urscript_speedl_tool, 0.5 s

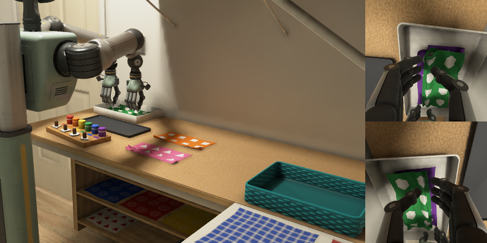R -221 528 2051, 2 100 2, -58 3 -81, 19, tips 0 -19 145, 23 17 147, 0 18 147, -23 17 147. L -362 527 2146, 2 100 3, 58 -3 81, 18, tips 0 19 145, 23 -17 147, 0 -17 147, -23 -17 147. Base. Camera 1373, 1 28 96, 100 -3 0

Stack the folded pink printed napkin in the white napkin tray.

speedl(in_tool([0.006, 0.040, -0.063, 0.10, -0.01, 0.00]), a=5) # right
rq_move(184) # right
set_thumb([0.000, -0.018, 0.000]) # right
set_index([0.000, 0.018, 0.000]) # right
set_middle([0.000, 0.019, 0.000]) # right
set_ring([0.000, 0.018, -0.001]) # right
speedl(in_tool([-0.006, -0.041, -0.061, -0.09, 0.01, -0.02]), a=5) # left
rq_move(180) # left
set_thumb([0.000, 0.020, 0.000]) # left
set_index([0.000, -0.021, 0.000]) # left
set_middle([0.000, -0.021, 0.000]) # left
set_ring([0.000, -0.021, 0.000]) # left
set_base([0.000, 0.000, 0.000])
